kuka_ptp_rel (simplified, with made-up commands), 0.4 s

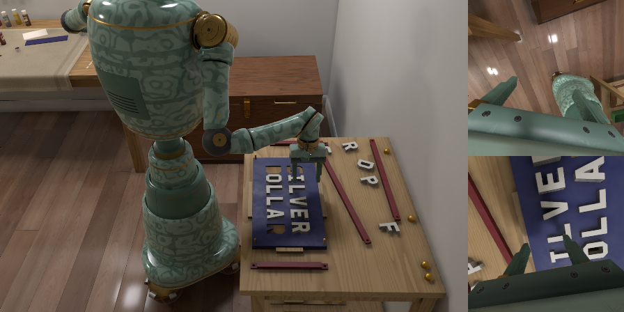R joints -38 15 55 113 73 -122 -30, 39 -563 65, -16 -10 -98, -53 85 0, 66. L joints 23 67 -46 108 87 -89 61, 349 383 73, 0 0 -100, 0 -100 0, 110. Torso joints 418. Base. Camera -925 -943 1055, 62 43 -65, 53 -84 -5

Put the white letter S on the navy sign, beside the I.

R: PTP_REL {A1 10.85, A2 6.81, A3 -8.78, A4 -3.35, A5 4.40, A6 -5.76, A7 9.73}
L: PTP_REL {A1 -0.02, A2 -0.19, A3 -0.06, A4 -0.22, A5 -0.13, A6 0.04, A7 -0.09}
SET_torso({t1 1.1})
